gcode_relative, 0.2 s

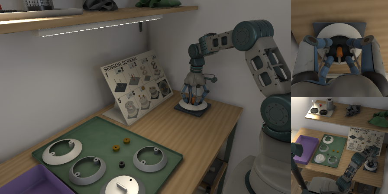R 478 -381 51, 0 0 -100, 73 69 0, 60, tips 0 -40 157, 40 0 157, 0 39 157, -40 0 157. Base. Camera 119 498 532, 55 -71 -45, -80 -60 -3

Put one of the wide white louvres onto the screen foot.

G91 G1 X-0.1 Y0.0 Z-4.3 A0.1 B0.0 C-0.2 S128.9
M100 (thumb) 0.0 -1.0 0.1
M100 (index) 1.0 0.0 0.0
M100 (middle) 0.0 1.0 0.0
M100 (ring) -1.0 0.0 0.0
